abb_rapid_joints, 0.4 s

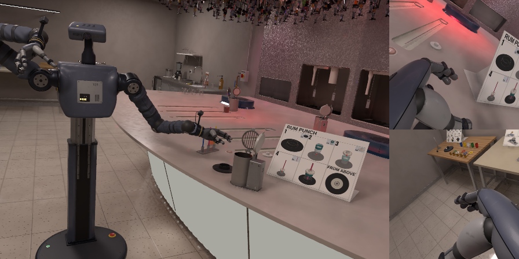R joints 2 124 40 138 -98 72 -27, 448 -236 487, 70 43 -56, 48 -87 -7, 96, tips 15 -12 123, 21 106 124, 4 106 125, -13 107 122, -28 104 102. L joints -17 37 26 111 -24 -70 142, 416 666 149, 79 48 -37, 51 -86 -2, 71, tips 15 -4 125, 24 -90 126, 6 -90 125, -10 -40 66, -21 -39 59. Torso joints 792. Base. Camera 1778 -263 584, -86 46 -23, 45 89 10
T_ROB_R: MoveAbsJ [1.7,124.2,39.6,137.5,-98.1,71.8,-26.8], vmax, fine, tool0;
T_ROB_R: g_MoveTo 96.0;
T_ROB_R: Set_thumb [14.9,-12.0,123.1];
T_ROB_R: Set_index [21.1,105.6,124.2];
T_ROB_R: Set_middle [3.9,106.3,125.3];
T_ROB_R: Set_ring [-12.5,106.7,121.6];
T_ROB_R: Set_little [-28.2,104.4,102.2];
T_ROB_L: MoveAbsJ [-17.2,36.5,26.2,110.9,-24.2,-69.8,142.5], vmax, fine, tool0;
T_ROB_L: g_MoveTo 70.7;
T_ROB_L: Set_thumb [15.3,-4.4,125.2];
T_ROB_L: Set_index [23.7,-90.2,126.0];
T_ROB_L: Set_middle [6.4,-90.1,125.3];
T_ROB_L: Set_ring [-9.7,-39.8,65.6];
T_ROB_L: Set_little [-21.4,-38.8,59.2];
Set_torso [791.7];
Set_base [0.0,0.0,0.0];

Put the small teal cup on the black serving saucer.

T_ROB_R: MoveAbsJ [1.6,124.1,39.5,137.7,-98.4,71.8,-26.5], vmax, fine, tool0;
T_ROB_L: MoveAbsJ [-26.4,35.4,40.8,118.2,-16.5,-77.0,137.0], vmax, fine, tool0;
T_ROB_L: g_MoveTo 72.1;
T_ROB_L: Set_thumb [15.5,-3.2,124.2];
T_ROB_L: Set_index [23.7,-90.2,125.0];
T_ROB_L: Set_middle [6.4,-90.8,124.8];
T_ROB_L: Set_ring [-9.7,-40.8,65.6];
T_ROB_L: Set_little [-21.5,-39.2,59.4];
Set_torso [793.4];
